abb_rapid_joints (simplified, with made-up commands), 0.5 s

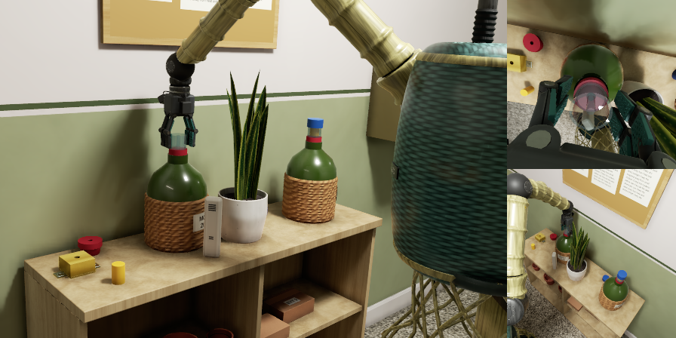R joints 137 2 -26 94 23 -47 15, 763 -472 331, 1 0 -100, -79 -62 -1, 69. Torso joints 797. Camera 489 1202 667, 2 -97 -24, -100 -3 5
MoveAbsJ [136.8,2.1,-26.4,93.9,22.6,-47.1,15.1], v10, fine, tool0;
g_MoveTo 68.9;
Set_torso [797.1];

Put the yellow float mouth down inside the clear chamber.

MoveAbsJ [139.3,1.0,-27.3,93.5,22.0,-50.3,15.7], v80, fine, tool0;
